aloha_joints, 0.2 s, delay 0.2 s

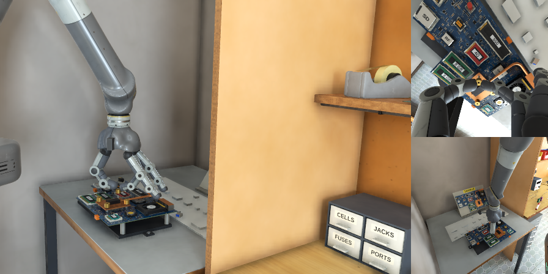R joints -16 31 -38 130 28 35 16, 442 -120 82, 0 0 -100, 25 -97 0, 6, tips 0 -17 158, 30 116 164, 0 12 160, -30 115 165. Torso joints 779. Base. Camera -464 -777 437, 90 40 -18, 41 -91 4
[-0.288, 0.535, -0.657, 2.269, 0.496, 0.616, 0.274, 0.04, 0.000, -0.017, 0.158, 0.030, 0.116, 0.164, 0.000, 0.012, 0.160, -0.030, 0.115, 0.165, 0.779, 0.000, 0.000, 0.000]

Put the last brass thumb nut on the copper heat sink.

[-0.263, 0.556, -0.628, 2.269, 0.533, 0.589, 0.257, 0.01, 0.000, -0.015, 0.157, 0.030, 0.116, 0.164, 0.000, 0.011, 0.159, -0.030, 0.119, 0.161, 0.779, 0.000, 0.000, 0.000]
